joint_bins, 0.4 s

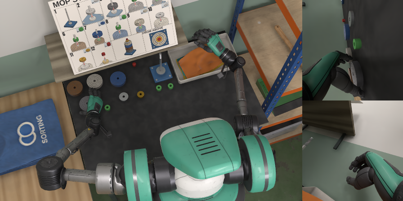R joints 46 5 5 45 115 -58 -104, 710 -119 134, 62 71 -34, 27 21 94, 20, tips 15 29 124, 21 64 125, 4 65 125, -12 64 122, -28 67 109. L joints 87 82 -119 112 -17 -36 51, 510 416 16, 51 58 -64, -78 62 -6, 96, tips 15 10 124, 21 -104 125, 4 -107 125, -13 -107 121, -27 -102 104. Torso joints 249. Base. Camera -278 143 1709, 41 -1 -91, -12 -99 -4

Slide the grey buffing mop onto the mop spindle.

128 128 128 128 128 128 128 54 128 128 128 128 128 128 128 128 128 128 128 128 128 128 128 128 128 128 128 128 128 128 242 129 121 129 128 130 129 128 130 128 128 130 128 128 129 129 128 128 128 128
